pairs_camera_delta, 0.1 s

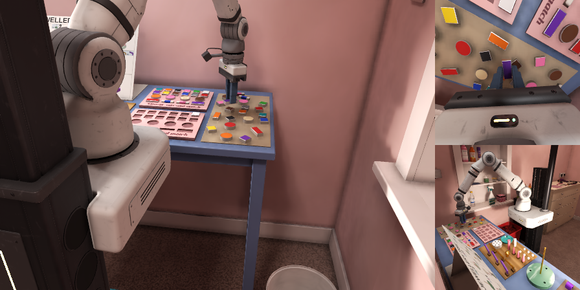R 45 -155 1129, -3 88 47, -39 -44 81, 19. Base. Camera 1229, 2 -88 -47

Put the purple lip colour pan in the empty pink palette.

position x=-39 y=+19 z=-38 rotation rx=-0.3 ry=+5.7 rz=+3.2 grip=-6 | base forward=+0 left=+0 turn_left=+0.0
